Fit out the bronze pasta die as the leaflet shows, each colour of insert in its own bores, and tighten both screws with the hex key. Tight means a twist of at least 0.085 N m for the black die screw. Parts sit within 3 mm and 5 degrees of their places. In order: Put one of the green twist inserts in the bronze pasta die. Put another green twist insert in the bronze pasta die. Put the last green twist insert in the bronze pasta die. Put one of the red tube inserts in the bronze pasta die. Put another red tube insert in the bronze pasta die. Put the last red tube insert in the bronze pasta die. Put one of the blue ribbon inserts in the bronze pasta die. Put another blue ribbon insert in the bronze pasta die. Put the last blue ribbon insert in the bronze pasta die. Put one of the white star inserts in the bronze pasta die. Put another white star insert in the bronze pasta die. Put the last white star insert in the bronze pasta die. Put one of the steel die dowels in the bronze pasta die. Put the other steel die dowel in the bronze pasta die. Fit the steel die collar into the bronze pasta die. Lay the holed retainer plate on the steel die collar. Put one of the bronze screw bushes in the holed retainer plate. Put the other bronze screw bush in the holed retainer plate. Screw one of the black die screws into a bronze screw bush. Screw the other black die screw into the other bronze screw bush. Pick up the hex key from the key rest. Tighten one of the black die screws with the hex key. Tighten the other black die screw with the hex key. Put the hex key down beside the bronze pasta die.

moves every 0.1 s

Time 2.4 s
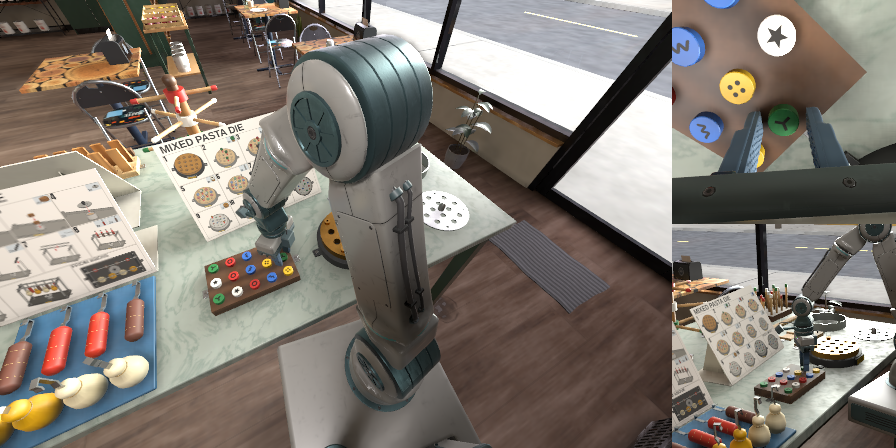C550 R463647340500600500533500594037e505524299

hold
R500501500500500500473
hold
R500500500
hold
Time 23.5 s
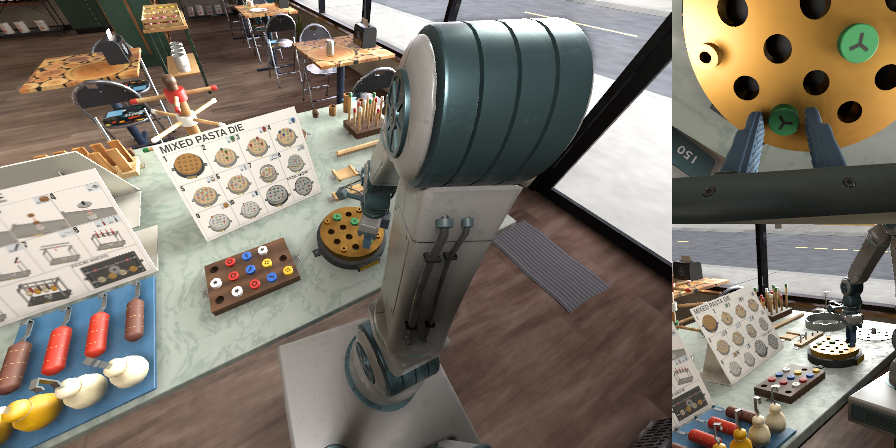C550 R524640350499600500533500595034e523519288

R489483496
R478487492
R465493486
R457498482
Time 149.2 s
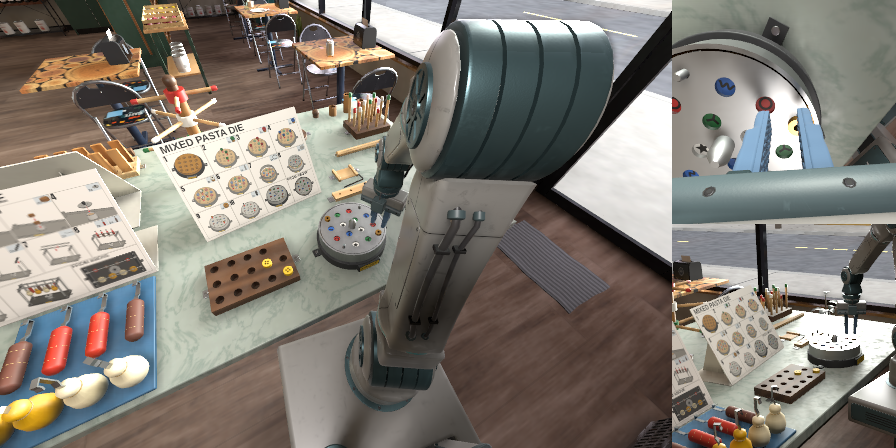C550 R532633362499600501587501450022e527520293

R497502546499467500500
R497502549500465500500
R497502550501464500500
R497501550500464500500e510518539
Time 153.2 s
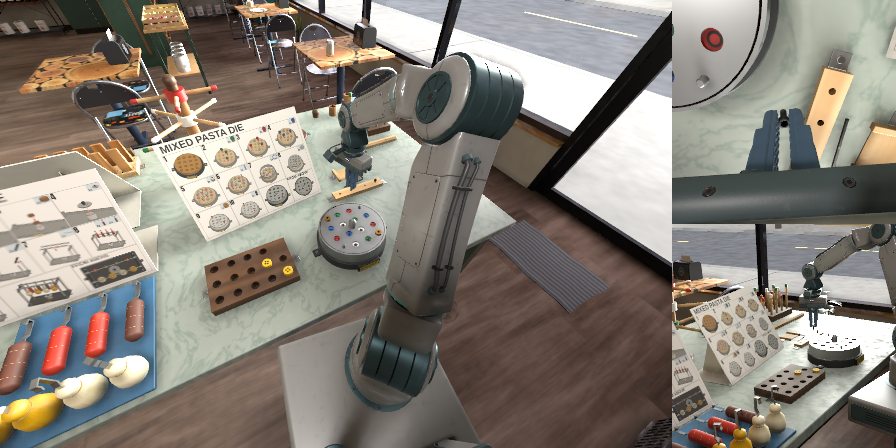C550 R513631397501600501425500566008e540534324

R481490469499457500500
R480490469499457501500
R480491469500457501500e504491481
R481491469500457501500
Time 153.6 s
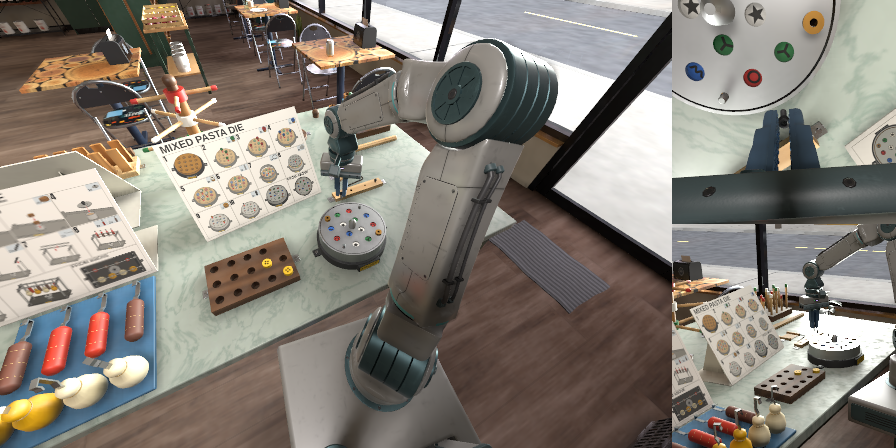C550 R504627383500600501400500506008e541529315

R481490470500458500500
R481490471500459500500e502493483
R483492473499462501500e514499490
R488495480499471501500e521504499
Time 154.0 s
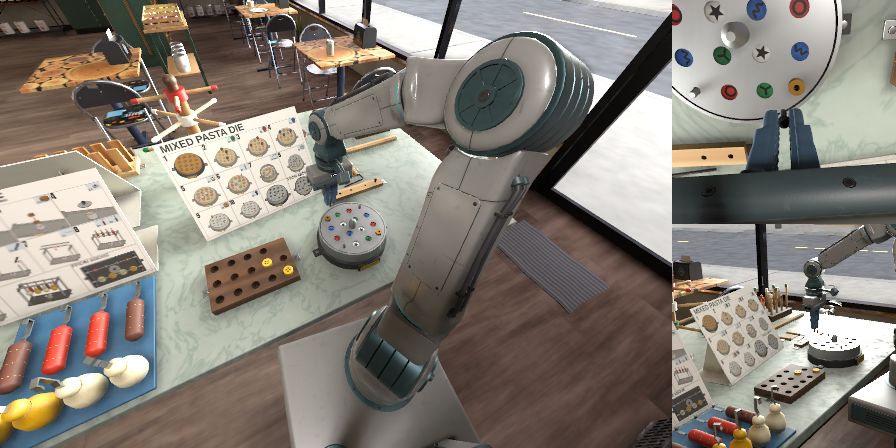C550 R496623371500600501414500449008e543526308

R492498487500480500500e521507505
R495504493500489500500e516507509
R498510496e510506510
R499508498e505504506
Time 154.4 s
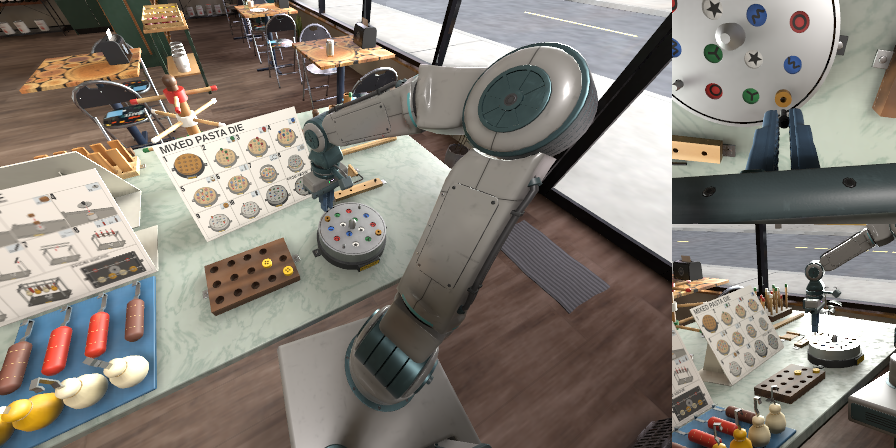C550 R495626368500600501422500438008e550529311

hold
hold
hold
R500506501
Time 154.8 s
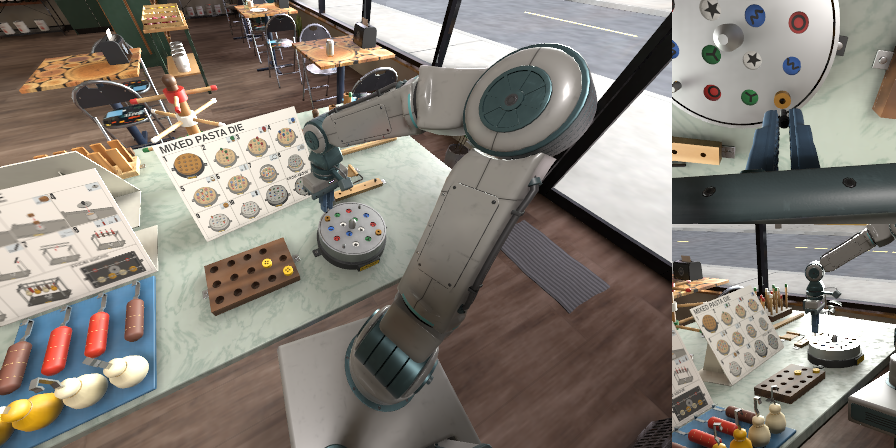C550 R494626368500600501422500438008e550529312

R500512501e506506510
R501513501e509508512
R501511500e508508510
R500508500e507507508
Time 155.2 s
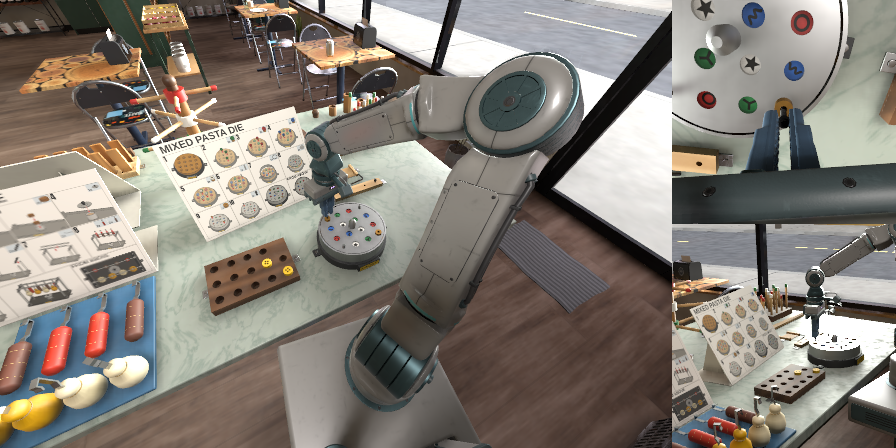C550 R495631368500600501421500438008e553532316

R500505500e506506507
R500503500
hold
hold
hold
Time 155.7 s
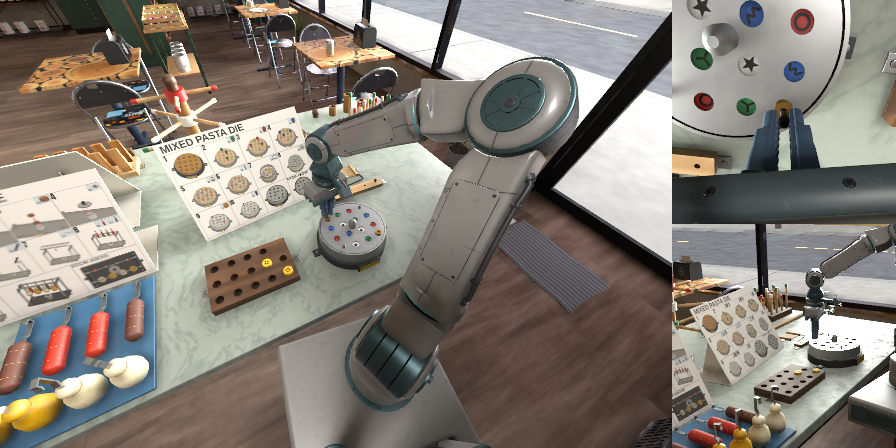C550 R495633368500600501421500438008e555534318

R500502500e503503503
R500505499e506506506
R500506500e506507507
R500505500e506506507
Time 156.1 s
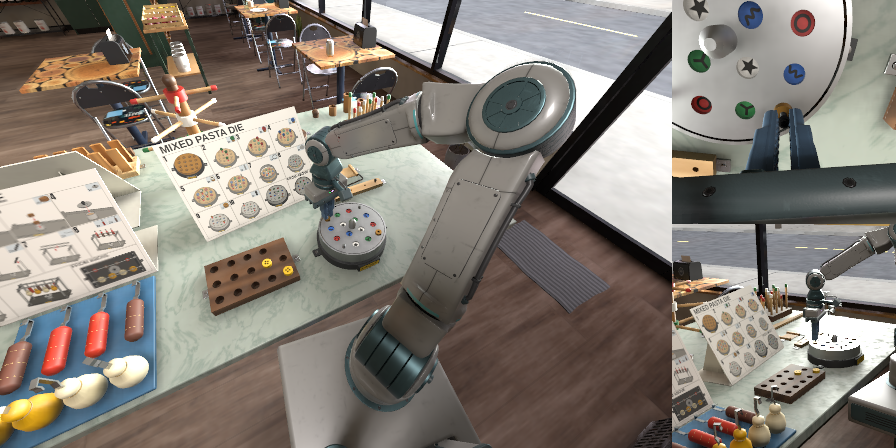C550 R495634368500600501421500438008e557536320

R499503500
hold
hold
hold
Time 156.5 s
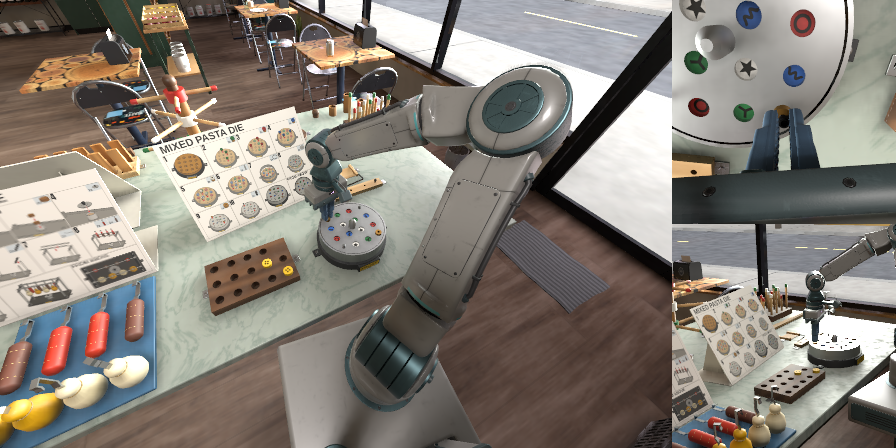C550 R495635368500600501421500438008e557537321

R500499500500523500500
R500500500500546500500
R500500500500554500500
R500500500500555500500
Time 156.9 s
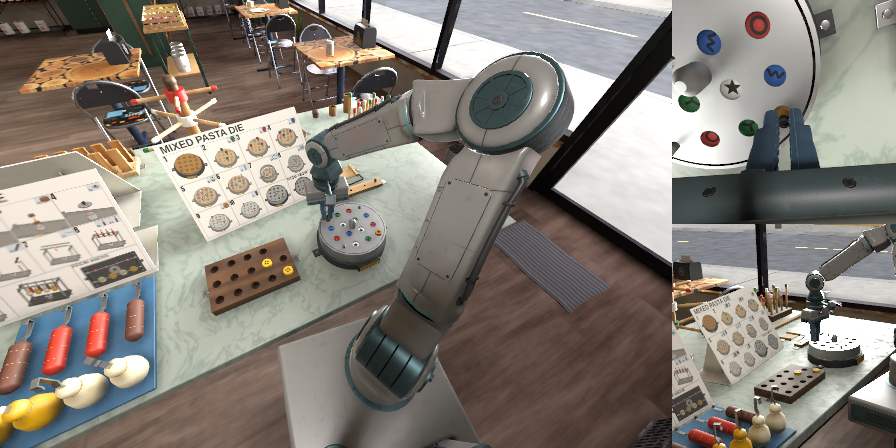C550 R494635368499600501401499488008e550532317

R500500501500555500500
R500500500500554500500
R500500500500554500500
R500500500500555500500
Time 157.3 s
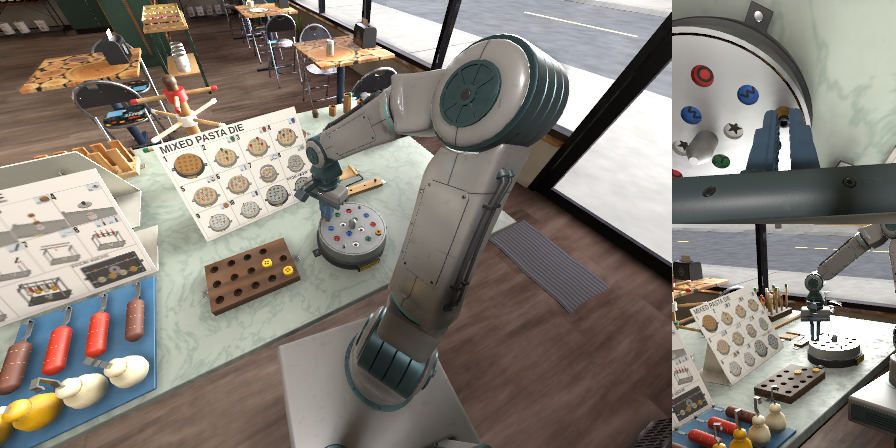C550 R494635368499600501424499565008e540527311

R501500500499555500500
R501500500499555500500
R501500500500555500500
R501500500500555499500e490498496
